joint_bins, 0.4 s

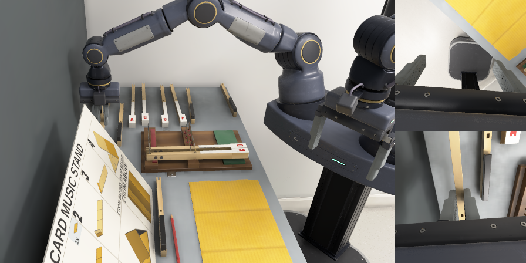R joints 20 59 -30 49 10 64 86, 556 -527 852, 0 0 -100, -83 56 0, 11. L joints -26 19 -9 100 -17 68 24, 428 145 1057, 0 0 -100, 0 -100 0, 110. Torso joints 530. Base. Camera 1021 337 1444, -60 -59 -54, -73 68 7

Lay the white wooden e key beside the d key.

111 98 133 173 111 114 81 0 128 128 128 128 128 128 128 255 128 128 128 128
